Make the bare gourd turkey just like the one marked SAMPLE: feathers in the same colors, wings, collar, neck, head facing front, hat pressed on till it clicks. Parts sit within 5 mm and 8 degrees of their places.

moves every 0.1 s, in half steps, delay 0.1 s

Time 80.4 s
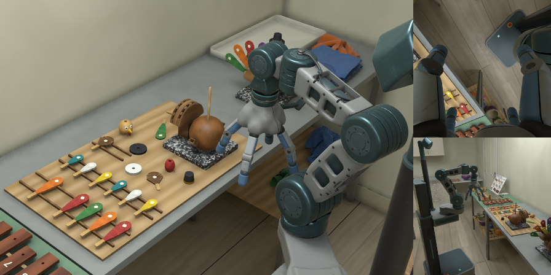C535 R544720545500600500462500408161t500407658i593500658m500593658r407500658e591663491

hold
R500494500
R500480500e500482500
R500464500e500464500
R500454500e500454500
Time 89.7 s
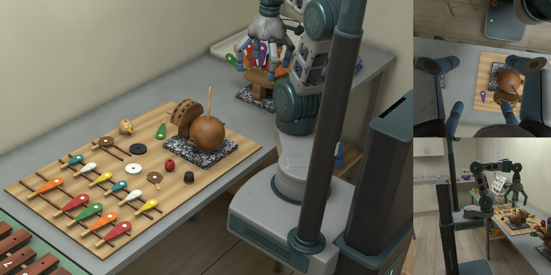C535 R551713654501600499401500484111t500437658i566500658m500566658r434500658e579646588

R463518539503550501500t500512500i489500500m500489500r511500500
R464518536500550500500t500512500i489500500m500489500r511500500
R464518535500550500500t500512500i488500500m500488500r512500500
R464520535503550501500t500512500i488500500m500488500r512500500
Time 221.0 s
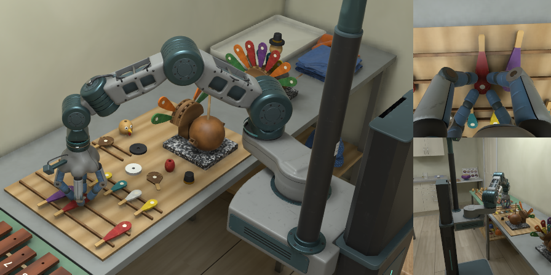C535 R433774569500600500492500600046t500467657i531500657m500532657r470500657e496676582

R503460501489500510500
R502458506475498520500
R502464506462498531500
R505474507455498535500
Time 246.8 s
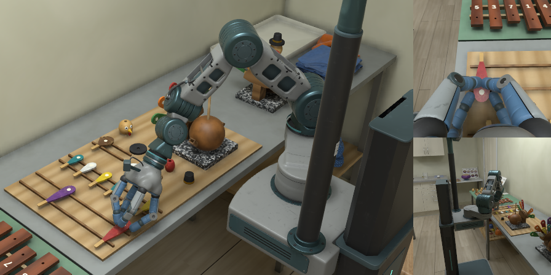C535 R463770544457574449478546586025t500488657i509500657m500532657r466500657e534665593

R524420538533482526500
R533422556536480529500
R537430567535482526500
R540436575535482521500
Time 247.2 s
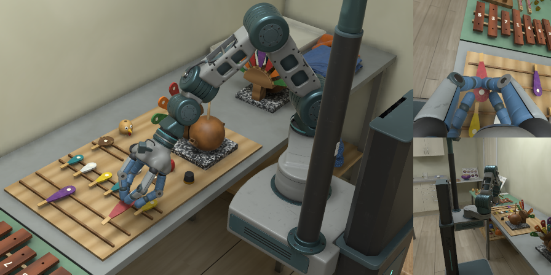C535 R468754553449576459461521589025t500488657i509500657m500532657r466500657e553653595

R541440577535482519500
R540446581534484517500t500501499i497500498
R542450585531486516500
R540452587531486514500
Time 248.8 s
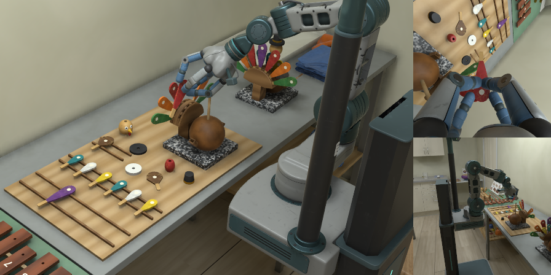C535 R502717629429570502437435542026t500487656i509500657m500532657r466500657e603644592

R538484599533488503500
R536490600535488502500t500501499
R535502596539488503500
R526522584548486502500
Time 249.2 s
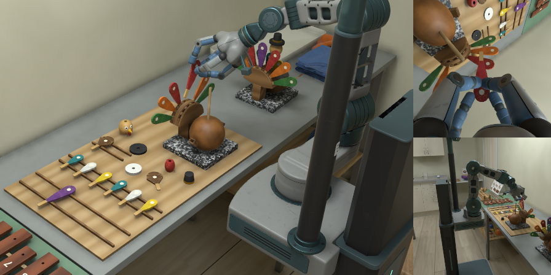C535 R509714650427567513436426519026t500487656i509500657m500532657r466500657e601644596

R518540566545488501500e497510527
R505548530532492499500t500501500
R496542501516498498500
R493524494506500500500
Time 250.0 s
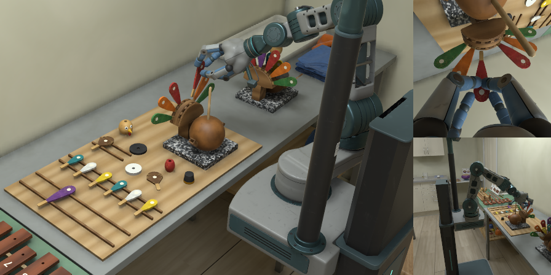C535 R512724661425561525436424492026t500487656i509500657m500532657r466500657e600646601

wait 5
Ri498500498
R497500499
R495502498
R494504496i497500499
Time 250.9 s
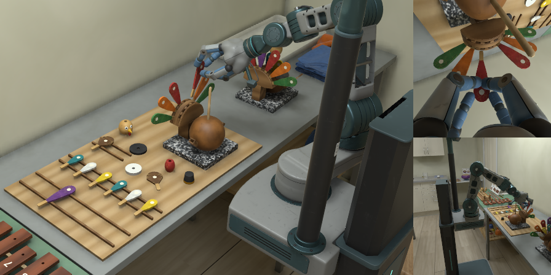C535 R511724661425561525436424492026t500487656i510500656m500532657r466500657e599646601

R494504496501502502500
R495504498
R497506497
R499506498
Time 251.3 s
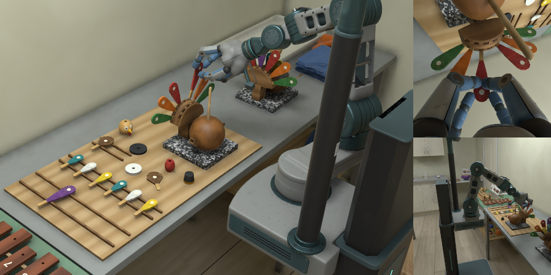C535 R510725660424560526436423492026t500487656i509500657m500532657r466500657e599646601

R499506498
R497508499
R497510497
R499510496
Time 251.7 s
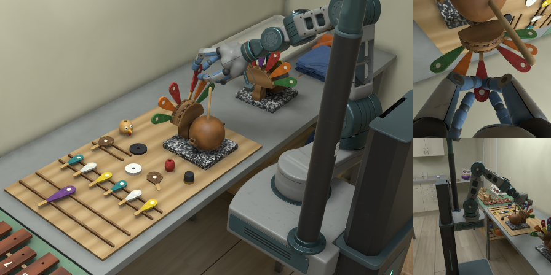C535 R510727660424560526436423492026t500487656i509500657m500532657r466500657e598646602

R499508496
R497508497
R497510497
R497510497
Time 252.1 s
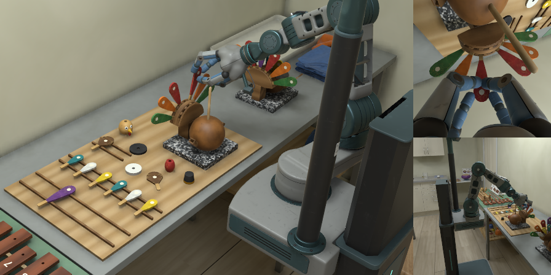C535 R509729659424560526436423492026t500487656i509500657m500532657r466500657e597646602

R497508497
R497508497
R499508496
R499506498
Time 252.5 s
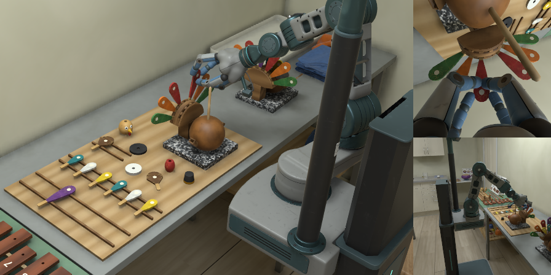C535 R509731658424560526436423492026t500487656i509500657m500532657r466500657e596646603

hold
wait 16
Rt500502500i496500499m500503500r497500500
Rt500503499m500503499r497500499
Ri495500498
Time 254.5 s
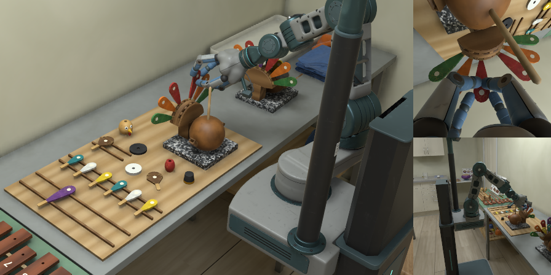C535 R509731658424560526436423492027t500487657i509500657m500533657r465500657e596646603

Rt500504499m500503499r497500499
Ri494500498m500505501r497500501
Rt500504499m500504501r498500501
R500500500t500504499
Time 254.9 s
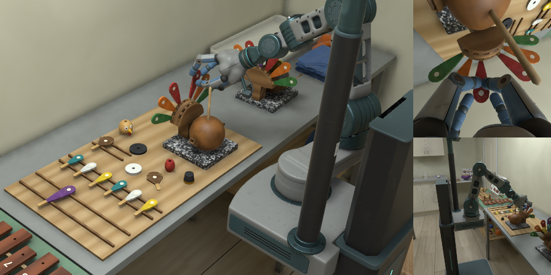C535 R509731658424560526436423492030t500488657i509500657m500537657r462500657e596647603

hold
Ri494500497
Rt500505498
Ri493500497
hold
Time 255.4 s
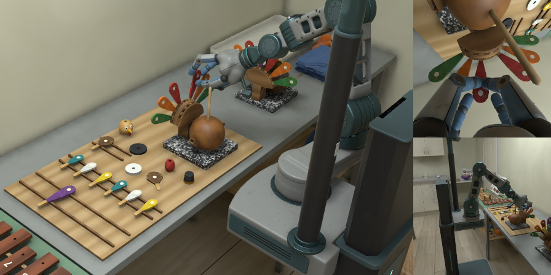C535 R509731658424560526436423492031t500488658i509500658m500538657r461500657e596647603

hold
R501494502t500480500i523500500m500494501r507500501
R504484505t500467499i530500499m500506500r495500500
R508468510t500469500i536500499m500508500r492500500
R510450511494502500500t500480500i524500499
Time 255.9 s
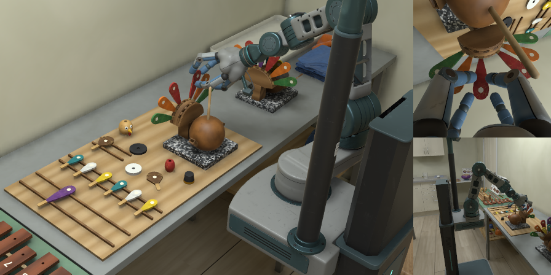C535 R510728659424560526436423493061t500461658i533500658m500541658r460500657e598646602

R504436494477506500500t500493500i514500500
R494432472460510500500
R478446444451514499500i502500500m500501500
R461466423448516498500
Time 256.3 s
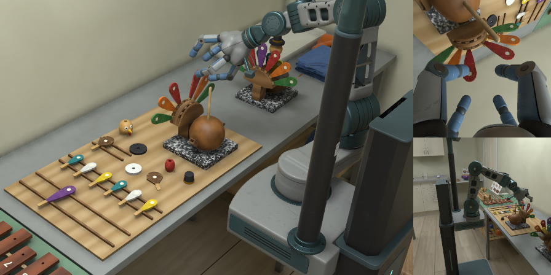C535 R509715654426566515436425516073t500454658i546500658m500545657r454500657e601645597

R446486411452514496500
R440498411456514495500
R436508413459514494500
R435510415462514495500
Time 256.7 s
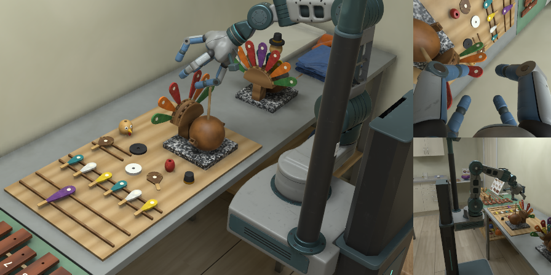C535 R497714635430571501437438547073t500454658i546500658m500546657r454500657e597644597

R432516418463512492500
R429520422465512491500
R426524427467514491500
R425526427467514491500
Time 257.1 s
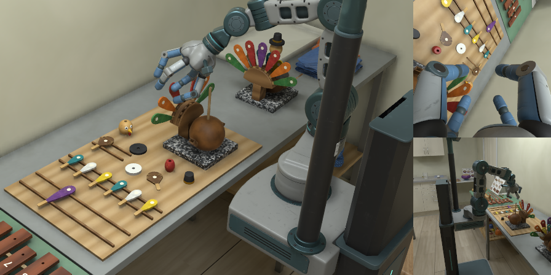C535 R482718617434574488440457567073t500454658i546500658m500546657r454500657e587644602

R424528432469514490500
R423532434468514488500
R422536437470514488500e413520519
R419538440470512488500
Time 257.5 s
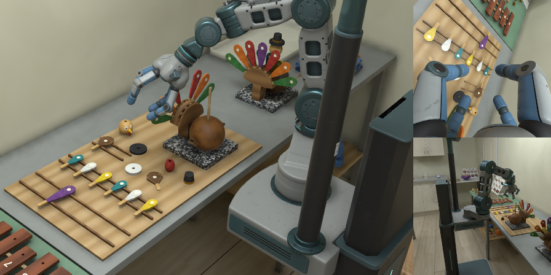C535 R466725603439576477444480581073t500454658i546500658m500546657r454500657e569647606

R419540442470512488500
R417542447472514487500
R418546449474514486500
R419548453474514486500
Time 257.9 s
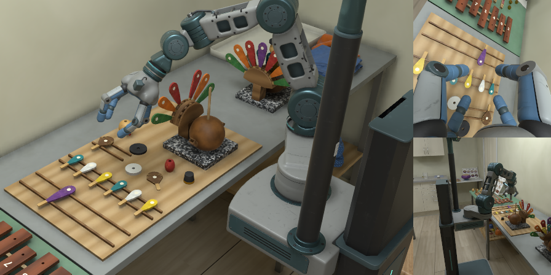C535 R449734590445577467452503588073t500454658i546500658m500546657r454500657e548653608

R418554457473514484500
R418558462472514482500
R421564465472514482500e395564509
R426572472472514482500
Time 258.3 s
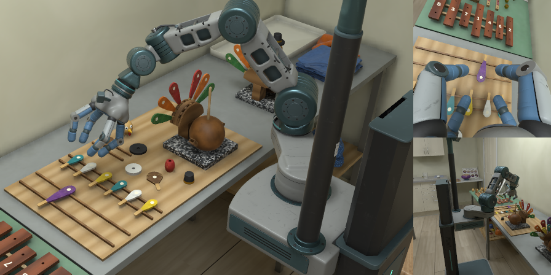C535 R432747581452576457463527589073t500454658i546500658m500546657r454500657e525663609

R437582478473514480500
R450586484476514481500
R471574491483510487500
R489554500492506495500
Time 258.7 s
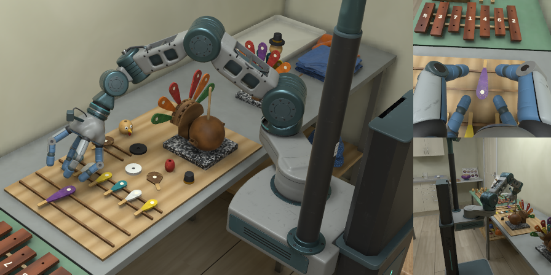C535 R421764577459575448476546585073t500454658i546500658m500546657r454500657e507678611

R499528504
R501510502498502501500
hold
R501500502500500500500
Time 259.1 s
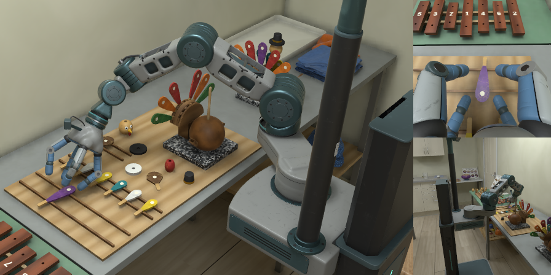C535 R421767577458574447478548585073t500454658i546500658m500546657r454500657e505680612

hold
hold
R500516500500504500500t500505500i495500500m500495500r505500500
R497532499502506499500
R499534498502506499500t500505500i495500500
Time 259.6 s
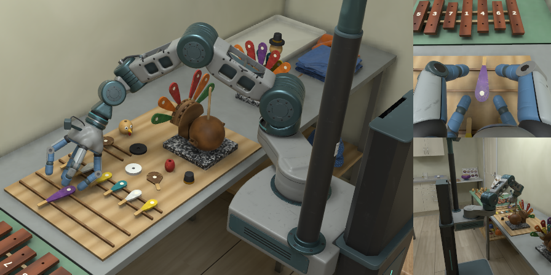C535 R421770577458574448479548585069t500456658i545500658m500544657r456500657e504681611

R499522498t500505500i495500500m500495500r505500500
R500512500t500505500i495500500m500495500r505500500
Rt500505500i495500500
Rt500505500i495500500m500496500r504500500
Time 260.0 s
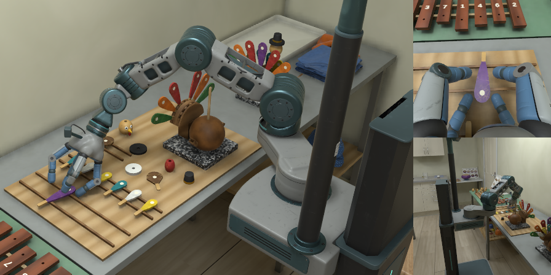C535 R421774577457575450481547586056t500463658i539500657m500538657r462500657e504682611

Rt500505500i495500500m500496500r504500500
R500500500498500501500t500505500i495500500m500496500
R500500500t500505500i495500500m500496500r504500500
Rt500505500i495500500m500496500r504500500
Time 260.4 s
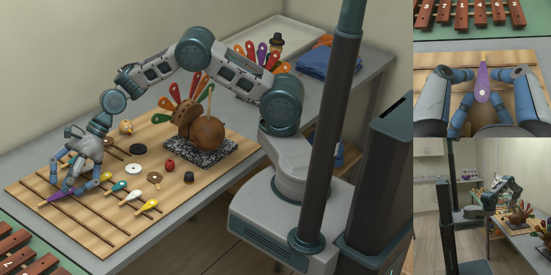C535 R421774577457574449481548586046t500469658i533500657m500534657r466500657e504683611

Rt500505500i495500500m500501500r499500500
Rt500505500i495500500
Rt500505500i495500500
Rt500505500i495500500
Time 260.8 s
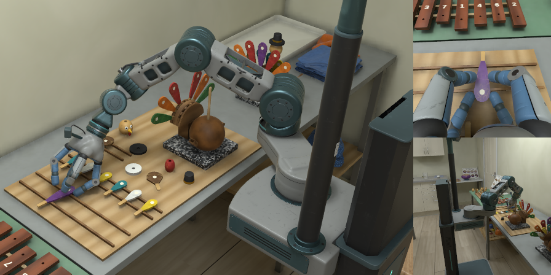C535 R421774577456574449481548586041t500475658i527500657m500534657r465500657e504683611

Rt500505500i495500500
Rt500505500i495500500
Rt500505500i495500500
Rt500505500i495500500
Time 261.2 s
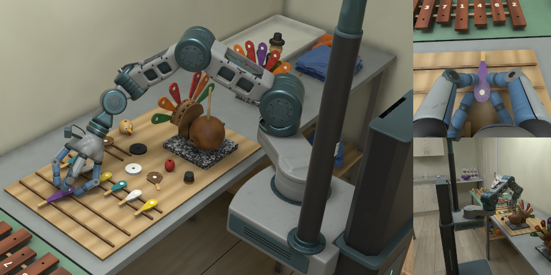C535 R421774577456574449481548586035t500481658i522500657m500534657r465500657e504683611

Rt500505500i495500500
Rt500505500i495500500
Rt500506500i495500500
Rt500506500i495500500
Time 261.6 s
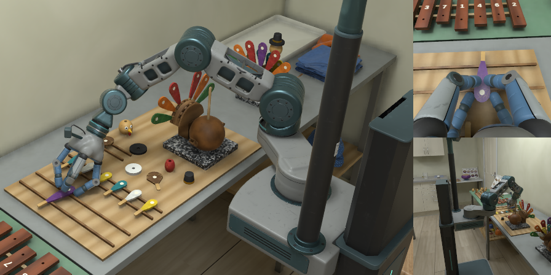C535 R421774577456574449481548586029t500487658i516500658m500534657r465500657e504683611

Rt500506500i495500500
Rt500505500i495500500
Ri494500499
Rt500503499i493500499
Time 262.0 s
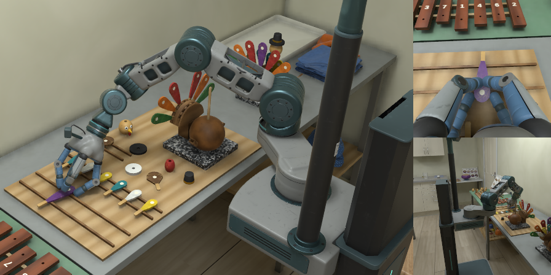C535 R421774577456574449481548586024t500492659i512500659m500534657r465500657e504683611

Rt500505497i494500497m500497499r503500499
Rt500506497i492500496m500495499r505500499
Rt500506497m500495499
Ri493500496
Ri494500496
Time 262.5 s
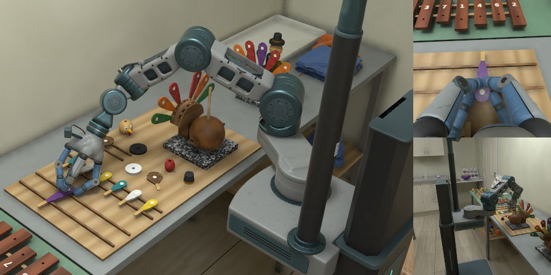C535 R421774577456574449481548586021t500493658i512500658m500532657r467500657e504683611

Rt500505497
hold
Ri494500497
Rt500504498
Ri495500497
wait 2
Rt500503498i495500497
R500492500
R500472500503500501500e516484496
R507456508511496507500t500503498i496500497e530474495
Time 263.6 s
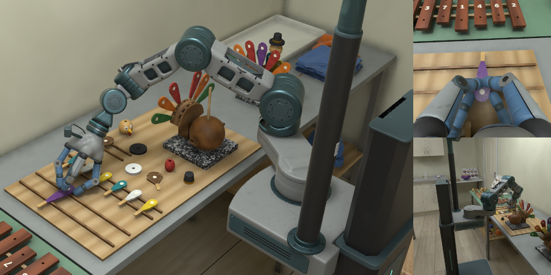C535 R421772577456574450481547586021t500492658i513500658m500532657r467500657e505681611

R520452527527486516500e547458494
R532452548540480522500
R544450563542478521500i496500498
R551446571543478518500
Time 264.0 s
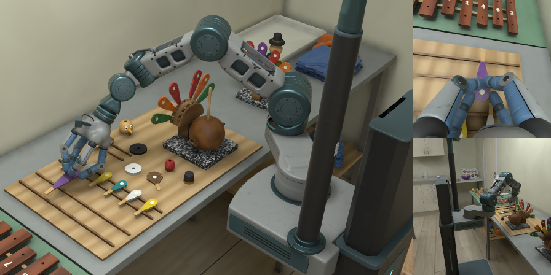C535 R427761586451579462465522591021t500493657i513500657m500532657r467500657e517671610

R555446574542478517500t500502498
R554446572542478515500
R556446573541478513500
R558444572540480511500i497500498
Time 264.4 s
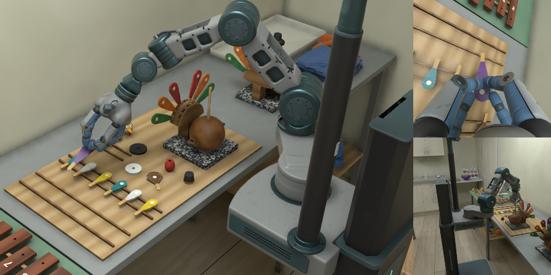C535 R437751600446581477451493587021t500492657i513500657m500532657r467500657e530662611

R560444570541480506500
R559444568541480506500
R558442566540480505500t500502499
R560440565542478504500
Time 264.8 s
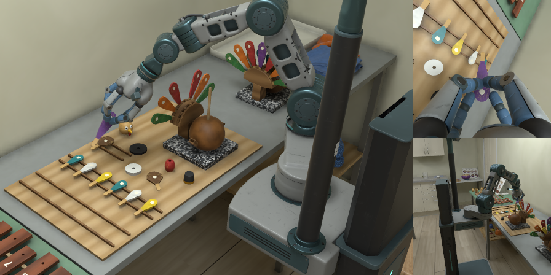C535 R451738617443582494439462570021t500492657i513500657m500532657r467500657e551652609

R562440565543478501500
R563440562542480499500
R564440560544480499500
R565440555545478496500
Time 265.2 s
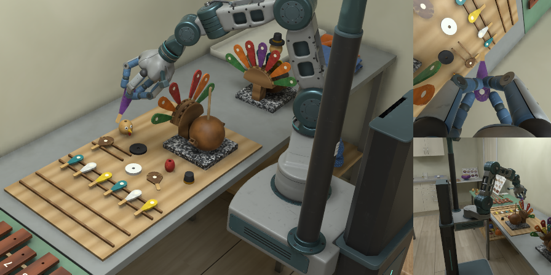C535 R464725631441580511431443544021t500492657i513500657m500532657r467500657e568647606

R568438552547478494500
R569438549549478493500
R570440547550480490500i498500498
R571442542549480488500
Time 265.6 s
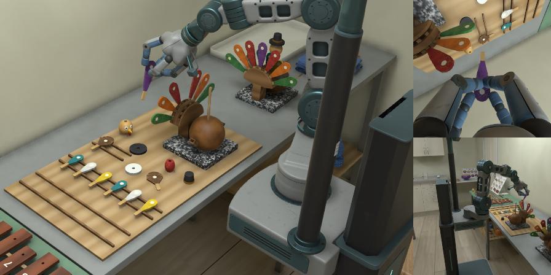C535 R479712643441575529424436510021t500492657i513500657m500532657r467500657e583644602

R570448534548480485500
R572462527547482483500t500501499i497500499
R574486516543484484500
R567518508532488488500e550502480
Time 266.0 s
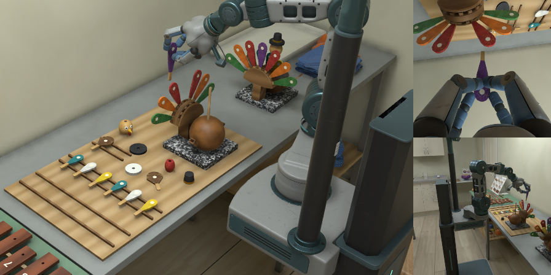C535 R494704649443569545418447479022t500492656i514500656m500532657r467500657e598644598

R547560500517494494500
R526582497
R508574497i498500499
R504550499
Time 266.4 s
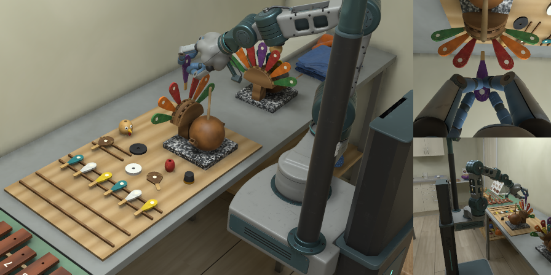C535 R501718649444567549418451472022t500492656i514500656m500532657r467500657e599644596

R502524499
R500506500
hold
hold
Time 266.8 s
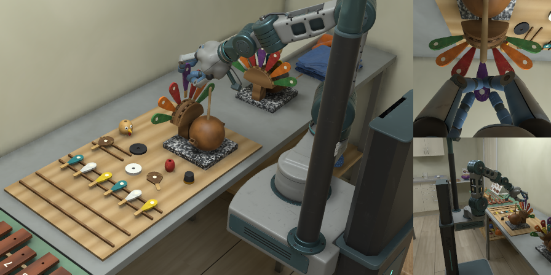C535 R502721649444567549418450473022t500492656i514500656m500532657r467500657e598644596

hold
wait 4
R500502500
R499504498498500501500
R499506498
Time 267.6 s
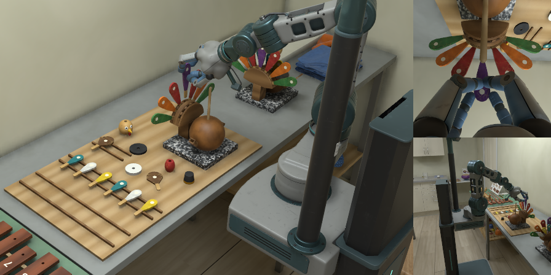C535 R501721649444567548418450473022t500492656i514500656m500532657r467500657e598644596

R500506500496502501500
R500506500
R500506500
R500508500
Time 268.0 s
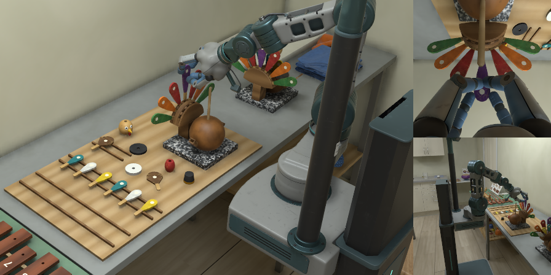C535 R501722649444567548418449474022t500492656i514500656m500532657r467500657e597644596

R500508500
R500508500
R500508500
R500510500
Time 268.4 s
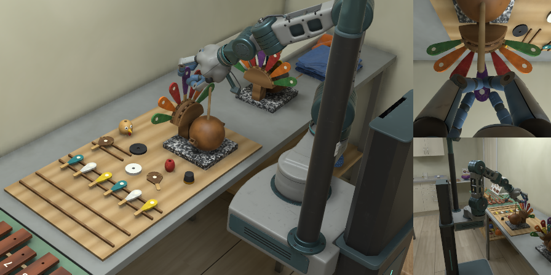C535 R501724649444567548418449474022t500492656i514500656m500532657r467500657e596644597

R500510500
R500510500
R500510500
R500510500
